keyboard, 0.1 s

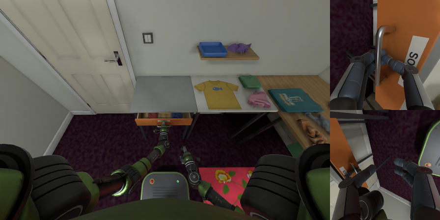R 131 867 211, -14 84 52, 1 53 -85, 40, tips 0 -29 145, 12 28 146, -12 28 146. L -12 907 473, -1 63 78, -1 -78 63, 0, tips 0 1 141, 12 -7 146, -12 -4 145. Base. Head 0 55. Camera 1613, 0 82 57, 100 0 0

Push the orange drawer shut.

L> w7
